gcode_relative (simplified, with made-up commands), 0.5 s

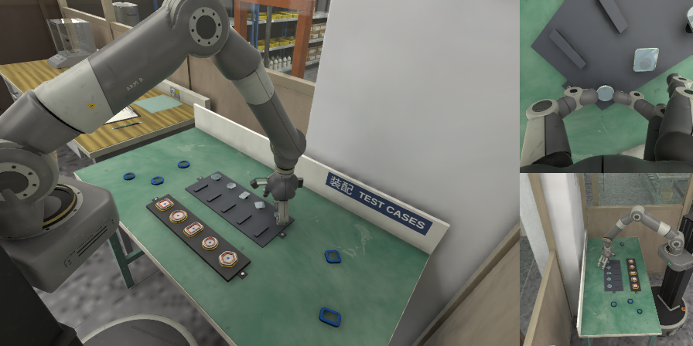R 505 -379 22, 0 0 -100, 91 41 0, 22, tips 0 -25 158, 30 107 170, 0 20 160, -30 108 170. Base. Camera -180 -493 685, 78 22 -58, 31 -95 6

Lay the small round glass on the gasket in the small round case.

G91 G1 X-51.8 Y45.1 Z35.0 A0.0 B0.0 C0.0 S7.5
M100 (index) 0.0 -3.2 1.8
M100 (ring) 0.0 -3.8 1.7
